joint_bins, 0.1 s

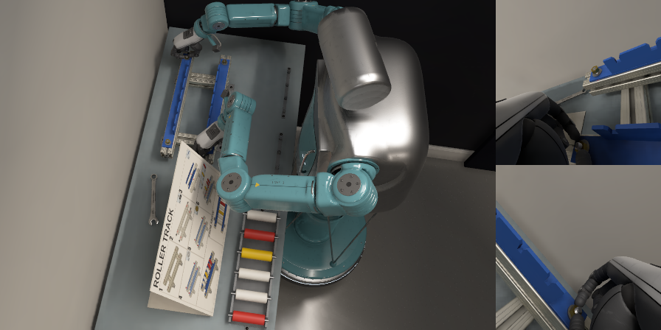R joints 22 45 -14 96 40 -63 13, 524 -379 858, 1 0 -100, 100 5 1, 2, tips 14 34 106, 20 58 108, 7 45 63. L joints 71 -3 -97 89 35 -108 127, 425 -33 859, 0 0 -100, -81 -58 0, 8, tips 18 -31 106, 18 -63 108, 7 -44 74. Torso joints 328. Base. Camera 337 710 2365, -2 -42 -91, -100 -4 4

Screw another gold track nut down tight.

128 126 128 131 119 123 139 0 128 128 128 128 128 128 128 128 128 128 128 128 128 128 128 128 22 128 128 128 128 128 128 128 128 128 128 128 128 128
